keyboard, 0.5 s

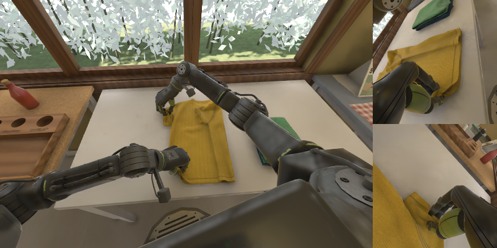R -95 531 480, -2 100 -2, -94 -2 -33, 6, tips 15 32 125, 21 54 126, 4 53 125, -13 50 122, -28 50 109. L -22 531 199, 4 100 1, -82 4 -57, 2, tips 14 -34 125, 22 -51 126, 4 -51 126, -13 -47 122, -28 -49 109. Base. Head -20 52. Camera 547, 0 79 61, 100 0 0

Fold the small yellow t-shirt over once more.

R> f1 x6 thumb 1 11 -4 index 0 -6 -2 middle 0 -2 -1 L> x2 thumb 2 -17 -7 index -2 9 -4 middle 1 4 -2
